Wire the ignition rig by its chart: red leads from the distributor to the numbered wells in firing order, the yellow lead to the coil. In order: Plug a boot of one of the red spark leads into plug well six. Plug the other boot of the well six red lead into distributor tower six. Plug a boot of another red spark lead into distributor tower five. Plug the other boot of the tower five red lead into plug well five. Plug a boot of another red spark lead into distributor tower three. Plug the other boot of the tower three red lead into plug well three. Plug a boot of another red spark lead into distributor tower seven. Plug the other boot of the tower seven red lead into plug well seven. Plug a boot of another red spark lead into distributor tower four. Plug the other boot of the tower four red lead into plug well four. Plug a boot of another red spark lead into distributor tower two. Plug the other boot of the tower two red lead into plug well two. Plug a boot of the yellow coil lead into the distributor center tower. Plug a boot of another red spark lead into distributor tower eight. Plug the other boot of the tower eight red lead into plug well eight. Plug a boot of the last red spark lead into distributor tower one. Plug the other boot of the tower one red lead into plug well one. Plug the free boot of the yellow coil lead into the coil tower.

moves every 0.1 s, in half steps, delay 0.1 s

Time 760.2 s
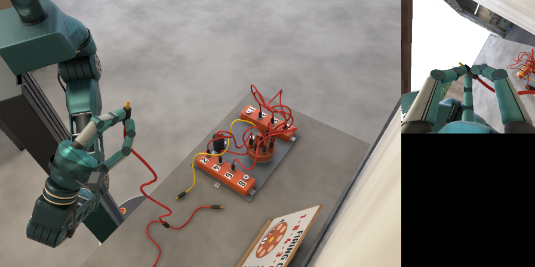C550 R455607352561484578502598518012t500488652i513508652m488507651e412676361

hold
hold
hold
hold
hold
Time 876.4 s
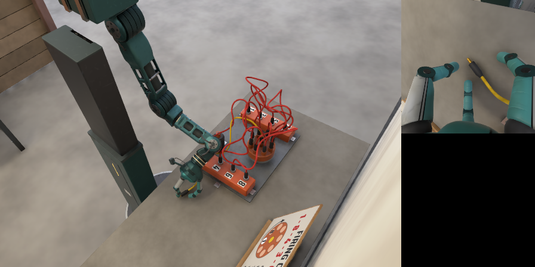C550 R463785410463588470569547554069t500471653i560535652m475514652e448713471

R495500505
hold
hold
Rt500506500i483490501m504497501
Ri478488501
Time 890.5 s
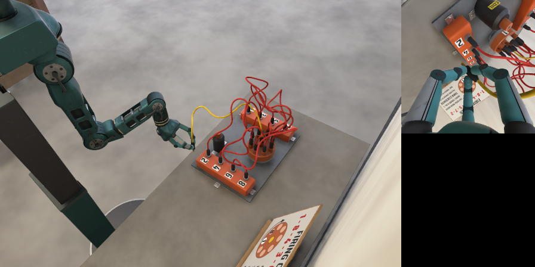C550 R473751448570567475568427495012t500488652i513508650m487507650e386716436

R532476579516538489500
R536482566515546495500
R545486551512550500500
R551490542509550504500
R555494533505548507500
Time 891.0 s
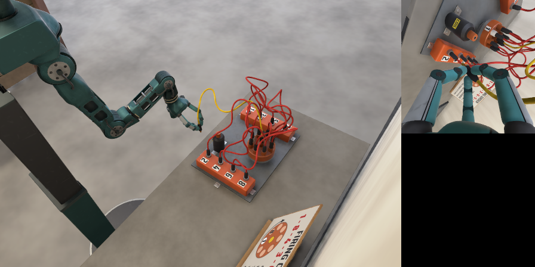C550 R481745467563566459554424463011t500488652i513508650m487507650e403713448

R556498525500544508500
R556506517499536508500
R551514512499526506500
R542518506499518504500
R533518500502514502500
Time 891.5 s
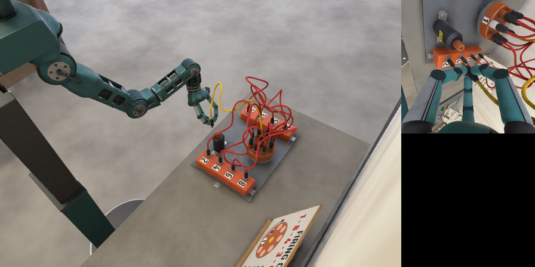C550 R495746472540569439542427445011t500488652i513508650m487507650e424701462

R522512500502508500500
R512506500
R506502499
R502502498500500500500
R500500500
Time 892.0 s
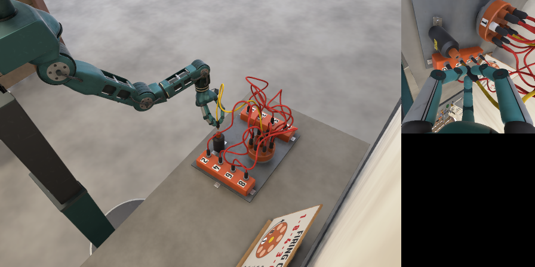C550 R500749473535569437539428442011t500489652i513508650m487507650e431696464

hold
hold
hold
R498514498502500500500
R498526498504500503500
R500524498
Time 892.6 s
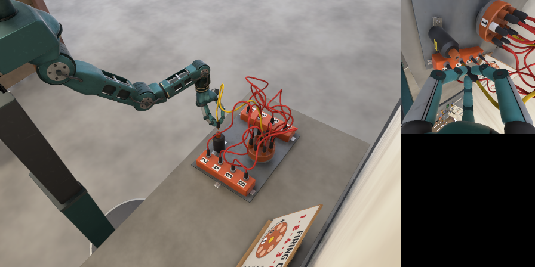C550 R500750473535569437539428442011t500489652i513508650m487507650e431696464

R502514500
R500510500
R498508500
R500510500
R500510500
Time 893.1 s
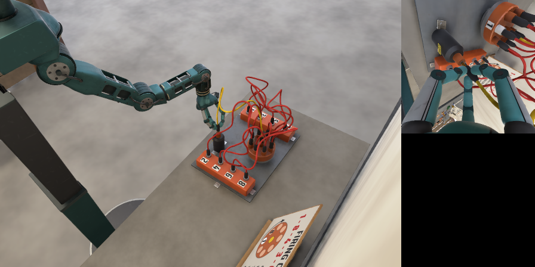C550 R500754472534570438539429442011t500489652i513508650m487507650e431696464

R500510500
R500510500
R500510500
R500510500
hold
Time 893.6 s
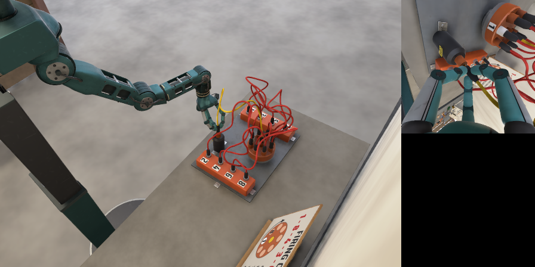C550 R500756472535570438539429442011t500489652i513508650m487507649e431696464

hold
hold
hold
hold
hold
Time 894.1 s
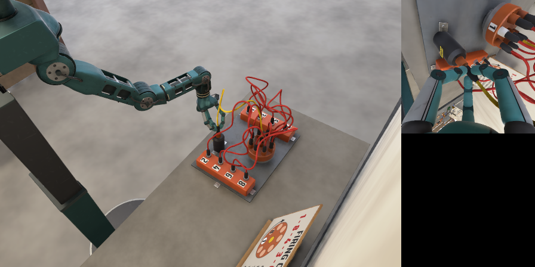C550 R500757472535570438539429442011t500489652i513508650m487507649e431696464

Rt500499500i491495495m509495495
Rt500499500i499500500m501500500
Ri501500500m499500500
Rt500499500i501501500m499501500
Rt500498500i501501500m499501500
R500502498t500497500i502501500m498501500
